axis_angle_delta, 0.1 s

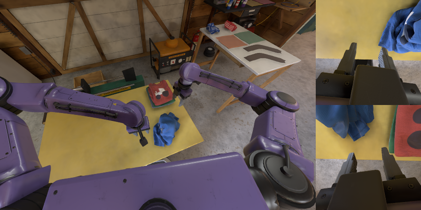R 462 -180 158, -6 11 -99, 91 41 -1, 54. L 301 49 149, 0 -3 -100, 9 -100 3, 48. Base. Head -8 58. Camera 119 -10 687, 53 -7 -85, -14 -99 0

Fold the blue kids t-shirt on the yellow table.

right position: -0.1 0.0 -0.7; rotation: 0.09 -0.07 0.99 10.0; gripper: 5.1
left position: -0.9 -1.3 -1.1; rotation: -0.72 -0.25 -0.65 1.3; gripper: 4.5
base: 0.0 0.0 0.0
